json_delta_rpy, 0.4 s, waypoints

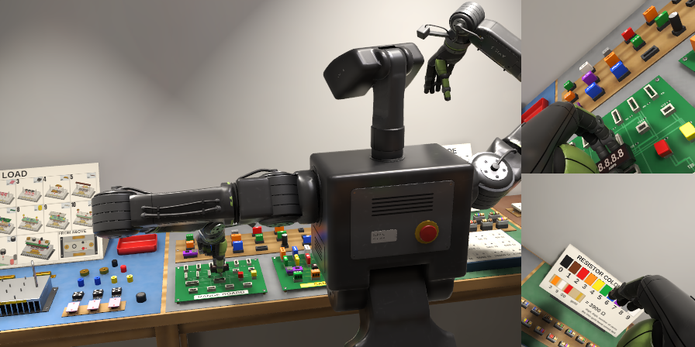R 424 -283 469, 0 0 -100, 100 0 0, 96, tips 15 -12 123, 21 106 124, 4 106 125, -13 107 122, -28 104 102. L 362 337 52, 5 1 -100, -100 0 -5, 15, tips 15 -32 124, 24 -62 125, 6 -61 125, -10 -42 56, -22 -42 51. Base. Camera -997 371 753, 94 -11 -31, -13 -99 -5

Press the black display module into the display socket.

{"right": {"position": {"x": 0.3, "y": 0.1, "z": -0.1}, "thumb": {"thumb_x": -0.1, "thumb_y": 0.0, "thumb_z": 0.0}}, "left": {"position": {"x": -5.6, "y": 4.0, "z": -5.0}, "rotation": {"roll": 0.0, "pitch": 0.2, "yaw": 0.0}, "grip": 0.00, "thumb": {"thumb_x": 2.0, "thumb_y": -21.6, "thumb_z": -7.9}, "index": {"index_x": -1.6, "index_y": 10.5, "index_z": -3.7}, "middle": {"middle_x": -0.7, "middle_y": 11.4, "middle_z": -5.0}, "ring": {"ring_x": -0.2, "ring_y": -0.2, "ring_z": -0.1}, "little": {"little_x": 0.4, "little_y": 0.0, "little_z": -0.2}}, "base": {"forward": 0.0, "left": -0.1, "turn_left": 0.0}}
